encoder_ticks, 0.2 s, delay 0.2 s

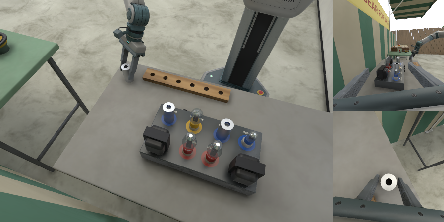R joints 94 73 -115 116 -123 64 -100, 576 -489 50, 37 -17 -91, -44 -90 -1, 62. L joints 32 40 4 82 117 -83 125, 660 339 254, 32 -94 -7, -94 -33 11, 128. Torso joints 647. Base. Camera 1045 -39 701, -47 -25 -85, -44 90 -2
3123,2876,743,3363,647,2778,908,62,2409,2498,2096,2983,3374,1100,3473,128,647,0,0,2048

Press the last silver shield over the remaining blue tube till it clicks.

3123,2876,744,3363,648,2778,907,1,2409,2498,2096,2983,3374,1099,3473,128,647,0,0,2048
